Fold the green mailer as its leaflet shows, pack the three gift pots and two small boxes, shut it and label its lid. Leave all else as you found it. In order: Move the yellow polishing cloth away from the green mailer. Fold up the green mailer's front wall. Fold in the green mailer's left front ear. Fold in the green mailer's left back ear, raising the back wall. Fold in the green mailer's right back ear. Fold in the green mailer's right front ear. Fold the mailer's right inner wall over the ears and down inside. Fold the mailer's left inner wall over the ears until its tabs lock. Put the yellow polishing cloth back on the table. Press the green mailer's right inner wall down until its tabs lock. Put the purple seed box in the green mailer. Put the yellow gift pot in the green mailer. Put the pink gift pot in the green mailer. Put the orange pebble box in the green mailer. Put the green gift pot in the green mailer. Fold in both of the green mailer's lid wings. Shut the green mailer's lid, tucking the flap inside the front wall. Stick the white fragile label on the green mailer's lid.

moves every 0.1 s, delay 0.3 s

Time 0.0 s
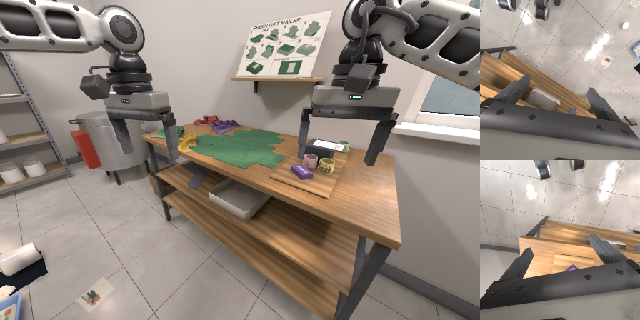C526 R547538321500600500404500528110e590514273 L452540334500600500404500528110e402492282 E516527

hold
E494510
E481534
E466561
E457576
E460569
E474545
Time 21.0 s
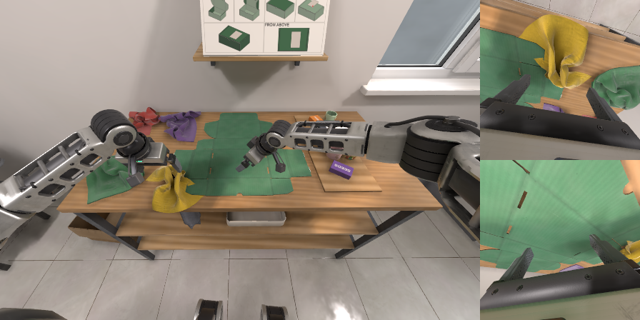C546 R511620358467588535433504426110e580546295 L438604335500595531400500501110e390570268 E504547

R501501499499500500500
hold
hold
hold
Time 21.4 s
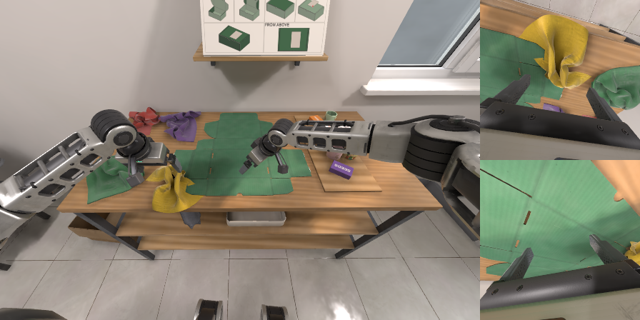C546 R513621356470590531429500430110e580545295 L438604335500595531400500501110e390570268 E504547

R500505500 L500512500
R500509500500500499475 L500524500500500500465
R500507500 L500530500
L500527500
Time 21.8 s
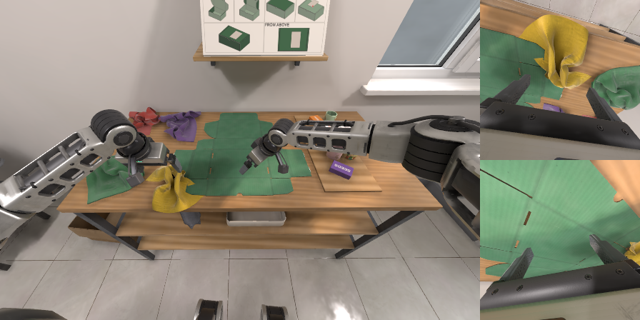C546 R513621356470591530429500429110e580546295 L438604335500595531400500501110e390571267 E504547

L500517500
hold
hold
hold
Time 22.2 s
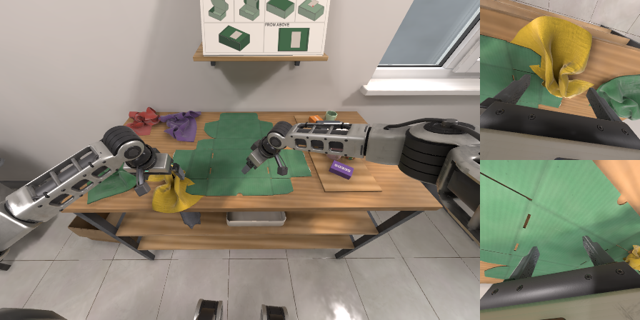C546 R513624356471591530429500429085e579547295 L438616335500595531400500501110e391574265 E504547

hold
hold
R500509500 L500516500
R500516500 L500531500
R500518500 L500534500
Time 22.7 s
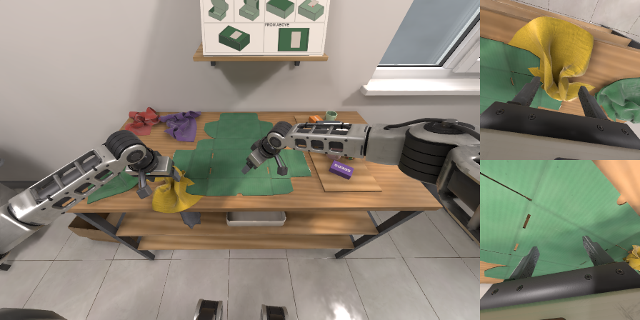C546 R513624356471591530429500429085e579547295 L438616335500595531400500501075e391574265 E504547

R501514500 L500525500501500500460
R501512499 L501514499501500500490
R500509500 L500505500500500500490
R500509500 L500501501500500500460
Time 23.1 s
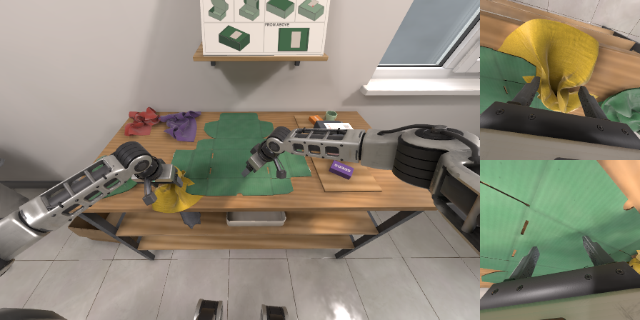C546 R514630356471591530429500429085e578551294 L438629335500595531400500501055e393577262 E504547

L499499501500500500460
L495491501500500500490
L489482501500500500493
L484478501500500500493
